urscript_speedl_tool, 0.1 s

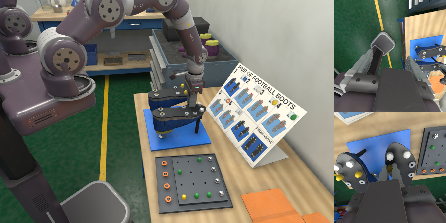R 122 548 769, 1 100 0, 20 0 -98, 14. L -287 333 982, 0 100 0, 99 0 -16, 94. Base. Camera 724, 2 62 79, 100 -3 0

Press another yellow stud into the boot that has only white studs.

speedl(in_tool([0.010, -0.001, -0.054, 0.00, 0.00, 0.00]), a=5) # right
rq_move(254) # right
speedl(in_tool([0.006, 0.010, 0.003, 0.00, 0.00, 0.00]), a=5) # left
rq_move(0) # left
set_base([0.000, 0.000, 0.00])
